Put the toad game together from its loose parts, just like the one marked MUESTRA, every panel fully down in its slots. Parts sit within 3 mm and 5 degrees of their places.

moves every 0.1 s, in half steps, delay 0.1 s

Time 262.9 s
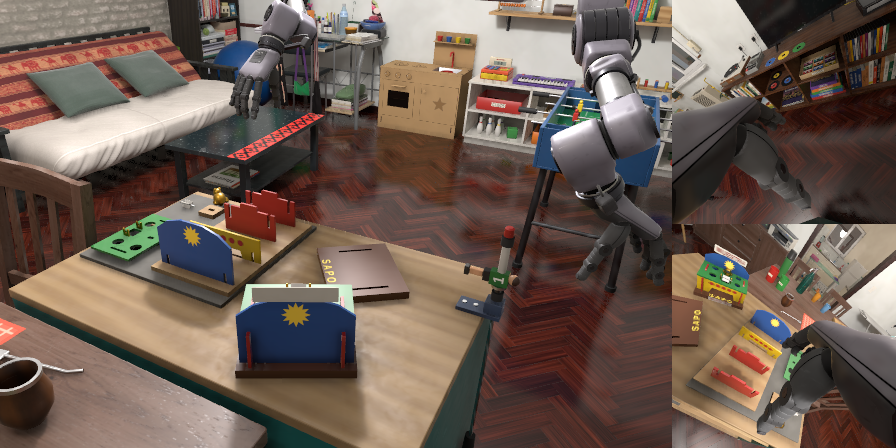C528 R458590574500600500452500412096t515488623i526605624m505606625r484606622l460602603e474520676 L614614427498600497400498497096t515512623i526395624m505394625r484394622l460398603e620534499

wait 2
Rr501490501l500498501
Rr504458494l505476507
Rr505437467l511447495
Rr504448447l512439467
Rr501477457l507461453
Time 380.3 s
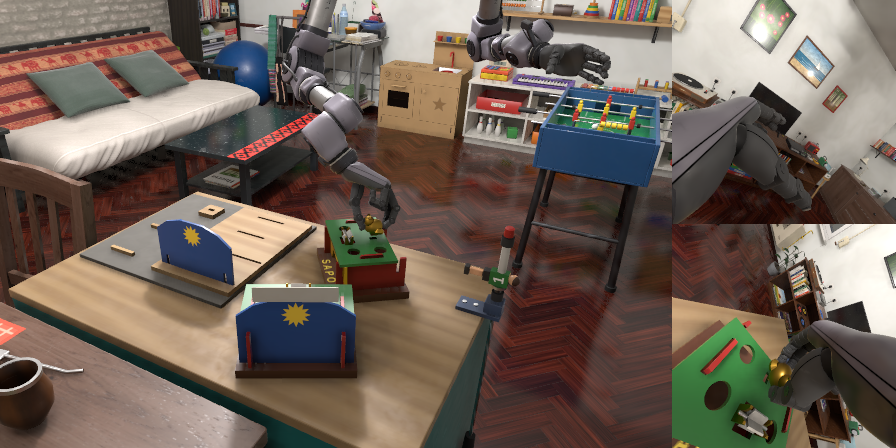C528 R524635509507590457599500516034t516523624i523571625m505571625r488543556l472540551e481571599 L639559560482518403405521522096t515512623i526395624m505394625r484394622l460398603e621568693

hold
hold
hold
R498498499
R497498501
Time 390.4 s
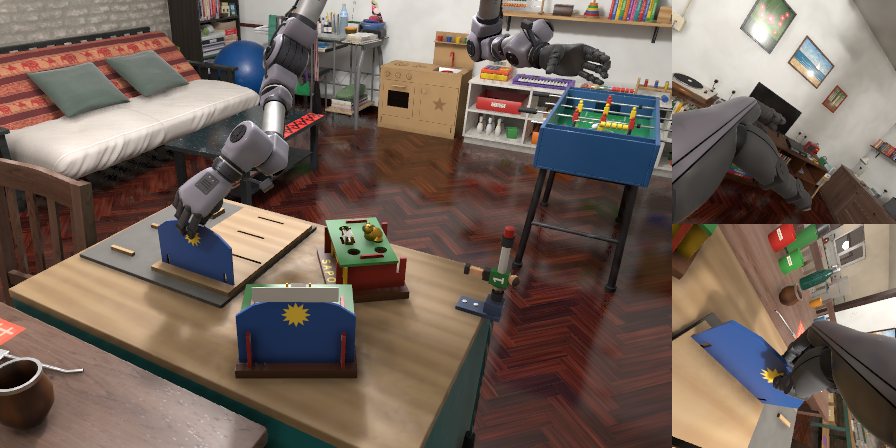C528 R427636499457587522453499412002t515538624i521555625m505555625r489540564l473538558e471563584 L639559560482518403405521522096t515512623i526395624m505394625r484394622l460398603e621568693

R500482500m500493497r500500497l500500498
R498472499l500500498
R501468498r500500497l500500498
R500478500
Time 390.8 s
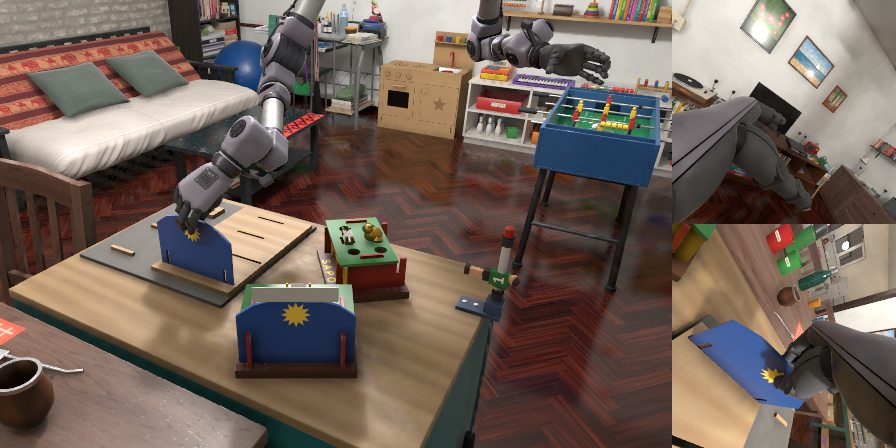C528 R427631499457587522453499411001t515538624i521554625m505554625r489540561l473538555e468562587 L639559560482518403405521522096t515512623i526395624m505394625r484394622l460398603e621568693

R500492500501500498500r500501497l500501498
hold
hold
R518494502500496500500r500501499l500501498
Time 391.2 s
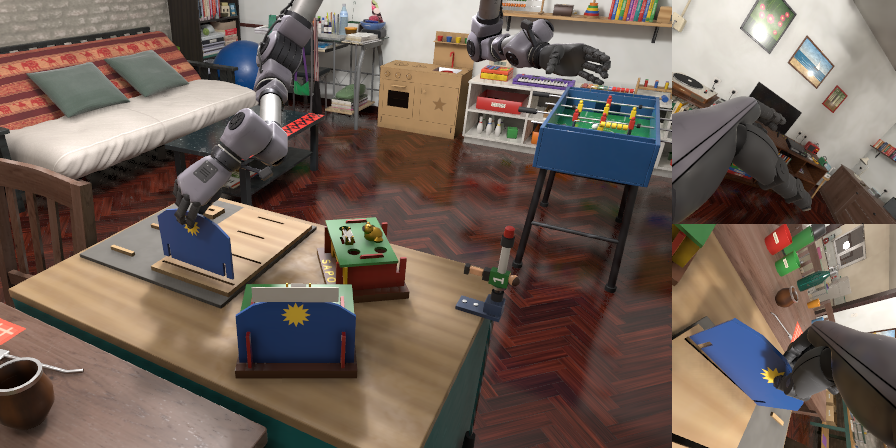C528 R428629499457588522454500411001t515538624i521554625m505554625r488541557l473539553e467561587 L639559560482518403405521522096t515512623i526395624m505394625r484394622l460398603e621568693

R538486504500490500500
R553484507500482500500
R559482506500472500500r500501499l500501499
R563480507500468500500
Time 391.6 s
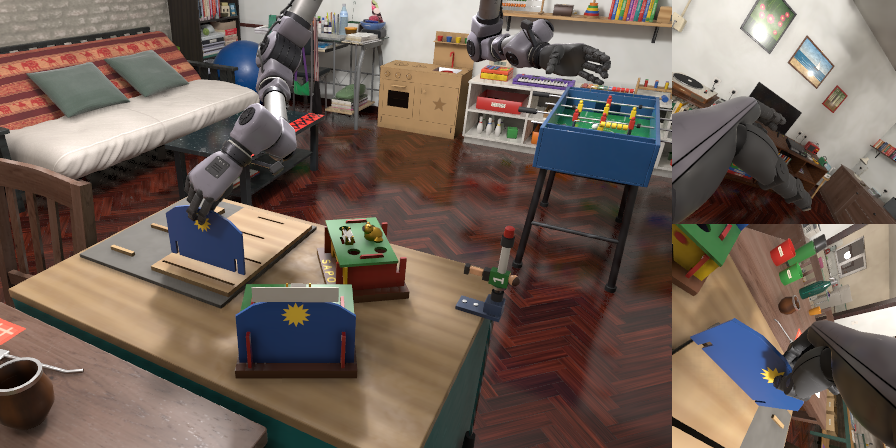C528 R436626500455588517463500407001t515538624i521554625m505554625r488542557l472539552e466563594 L639559560482518403405521522096t515512623i526395624m505394625r484394622l460398603e621568693

R565478508500464500500
R560478507500464500500
R558480508501466498500
R558480508501464498500
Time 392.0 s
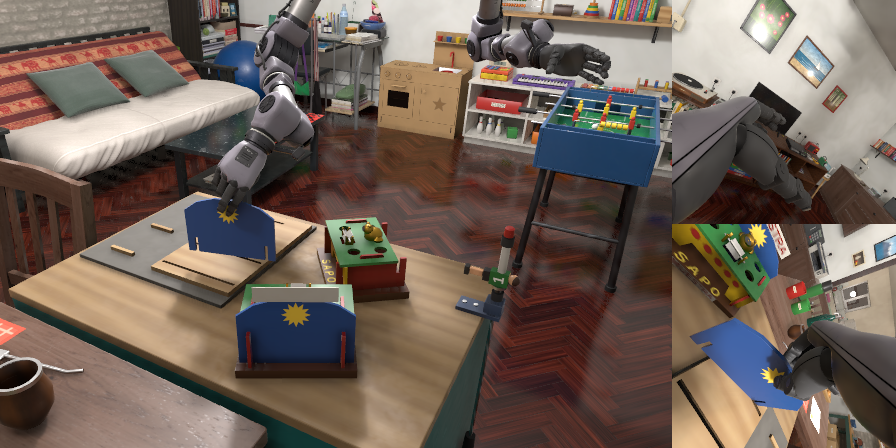C528 R450622501452587505489499401001t515538624i521554625m505554625r488543556l472540551e463563603 L639559560482518403405521522096t515512623i526395624m505394625r484394622l460398603e621568693

R558482508501464498500
R553482507500464500500
R552482506498464499500
R552482506499464497500
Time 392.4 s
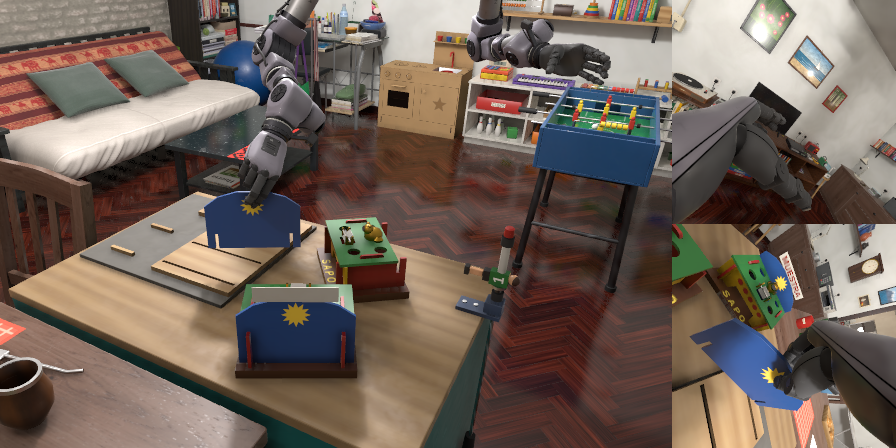C528 R462617502452587491517499401001t515538624i521554625m505554625r488543556l472540551e461562609 L639559560482518403405521522096t515512623i526395624m505394625r484394622l460398603e621568693

R552484506501464498500
R550484505500464500500
R549482507500464500500
R546484507501464498500
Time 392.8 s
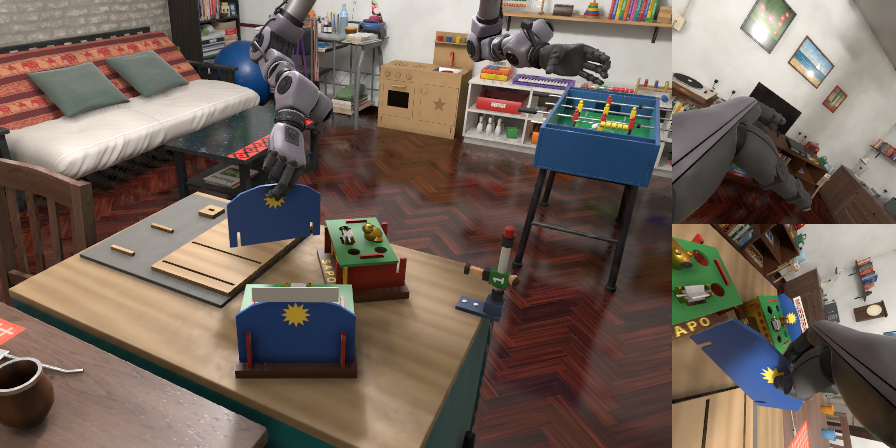C528 R474614503456587478543499410001t515538624i521554625m505554625r488543556l472540551e459562612 L639559560482518403405521522096t515512623i526395624m505394625r484394622l460398603e621568693

R547484506501464498500
R547482506499464497500
R549482507499464497500
R547484506500466500500
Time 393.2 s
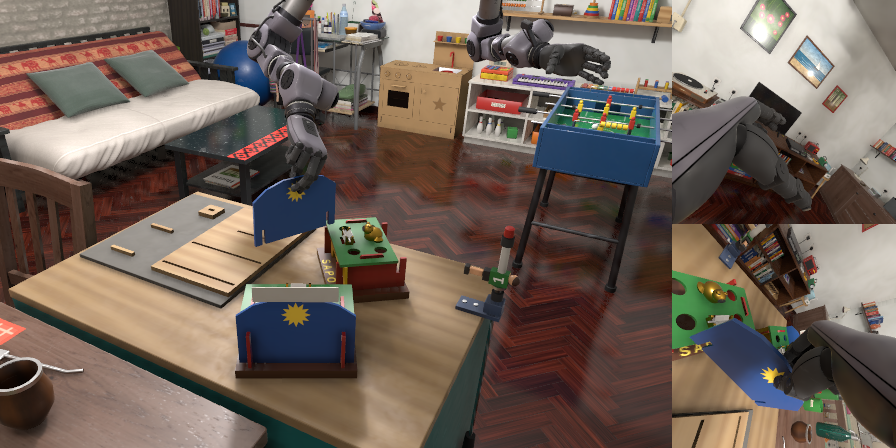C528 R484610505463588469564499423001t515538624i521554625m505554625r488543556l472540551e458560613 L639559560482518403405521522096t515512623i526395624m505394625r484394622l460398603e621568693

R550484505500464500500
R549482507501464498500
R547480506501464498500
R548482504501464498500
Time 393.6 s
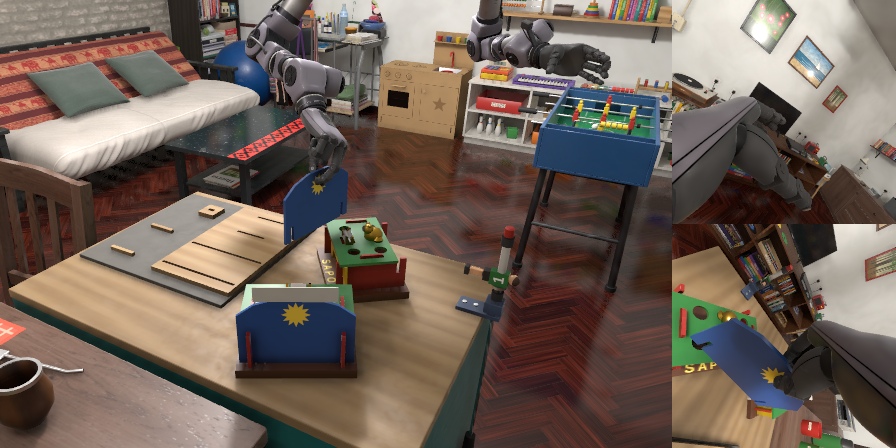C528 R496606506474587459584499446001t515538624i521554625m505554625r488543556l472540551e456559612 L639559560482518403405521522096t515512623i526395624m505394625r484394622l460398603e621568693

R550482505501464498500
R550482505501466498500
R553484504500464500500
R555484504500464500500
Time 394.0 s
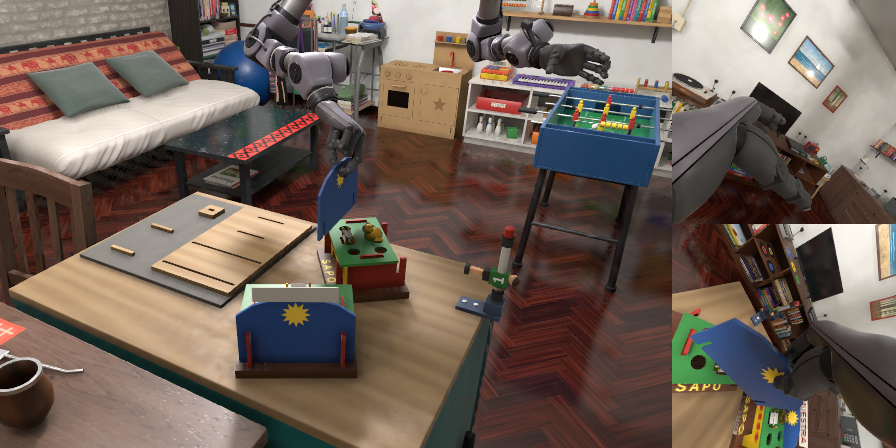C528 R508602507486587453595499470001t515538624i521554625m505554625r488543556l472540551e458560608 L639559560482518403405521522096t515512623i526395624m505394625r484394622l460398603e621568693

R557486505501464498500
R559492506501464498500
R562500506501464498500
R562514506503466499500
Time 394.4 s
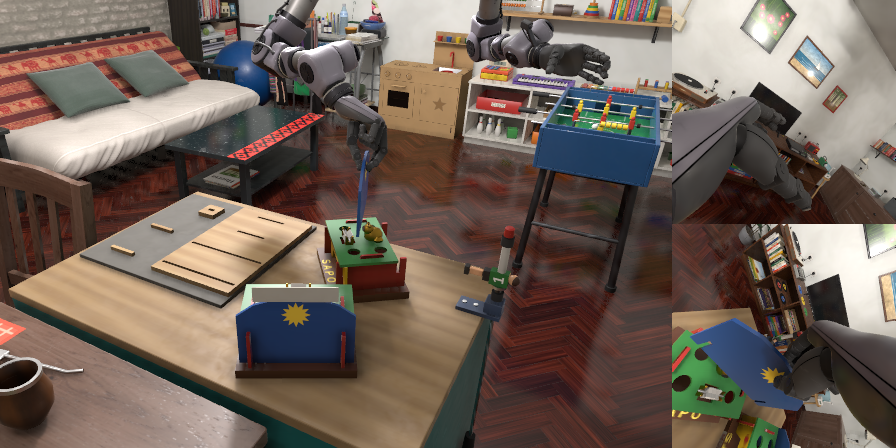C528 R519600508498587451600499494001t515538624i521554625m505554625r488543556l472540551e463563604 L639559560482518403405521522096t515512623i526395624m505394625r484394622l460398603e621568693

R555530504502468501500
R541544504500476500500
R523552501501486498500
R511548502501494498500
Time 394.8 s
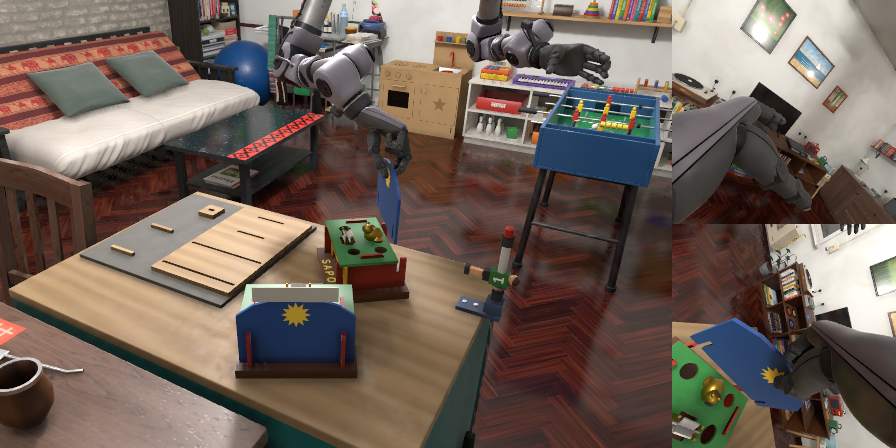C528 R532606509509587452599499517001t515538624i521554625m505554625r488543556l472540551e477570601 L639559560482518403405521522096t515512623i526395624m505394625r484394622l460398603e621568693

R503534499500498500500
R500520500
hold
hold
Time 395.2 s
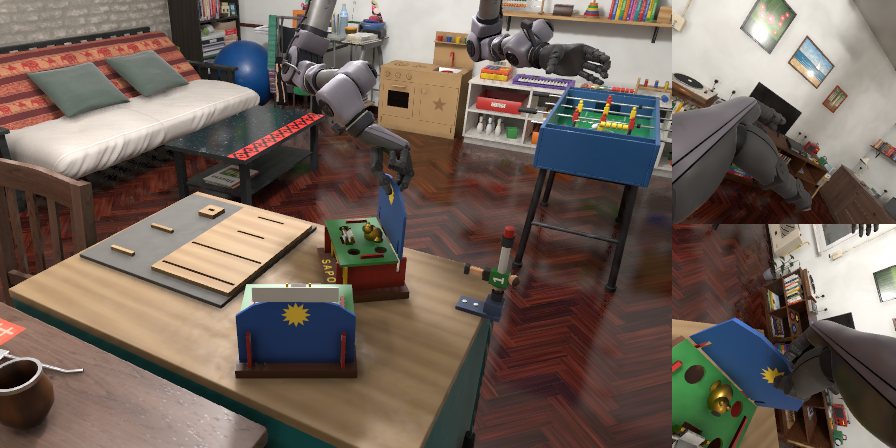C528 R533614510511588453598499520001t515538624i521554625m505554625r488543556l472540551e481571601 L639559560482518403405521522096t515512623i526395624m505394625r484394622l460398603e621568693

R498504499498500499500
R498508499
R498510499498500499500
R500512500
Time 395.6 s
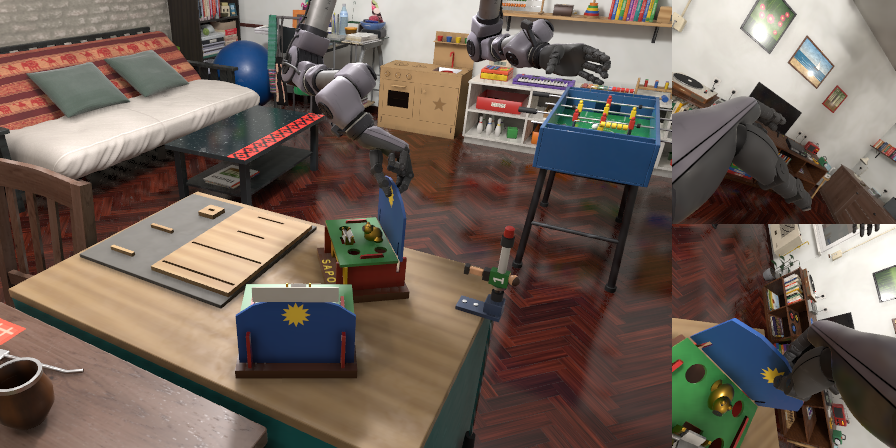C528 R533616509512587452598498520001t515538624i521554625m505554625r488543556l472540551e481571602 L639559560482518403405521522096t515512623i526395624m505394625r484394622l460398603e621568693

R499522502t502513496
R500530500
R500528500
R500524500
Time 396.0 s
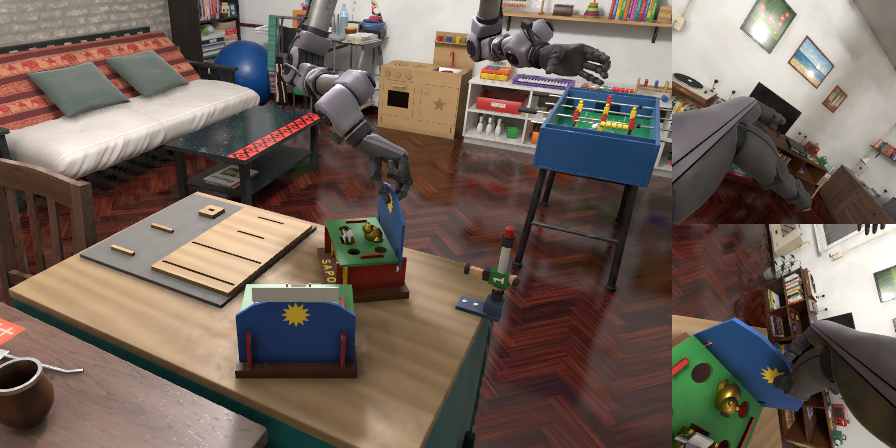C528 R533621509512587452598498520001t515538624i521555625m505554625r488543556l472540551e482572602 L639559560482518403405521522096t515512623i526395624m505394625r484394622l460398603e621568693

R500516500
hold
hold
hold
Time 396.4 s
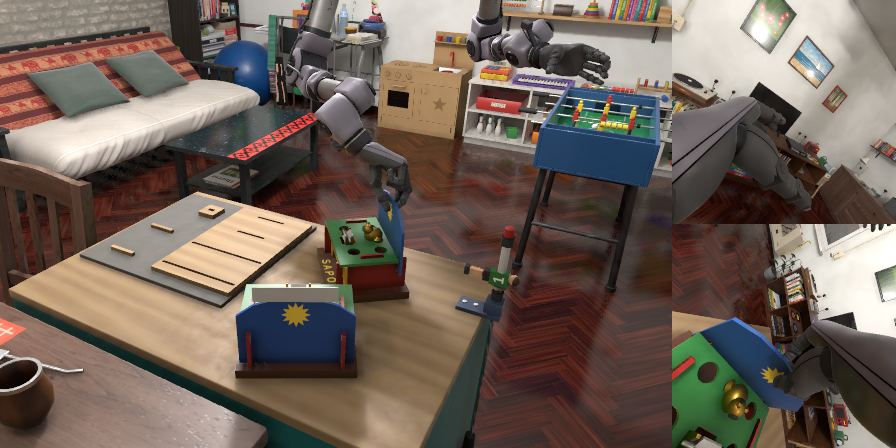C528 R533624509512587452598498520001t515538624i521555625m505554625r488543556l472540551e483572602 L639559560482518403405521522096t515512623i526395624m505394625r484394622l460398603e621568693

R502500501500498500500
R502502501501498503500
R500504500501498503500
R500506500
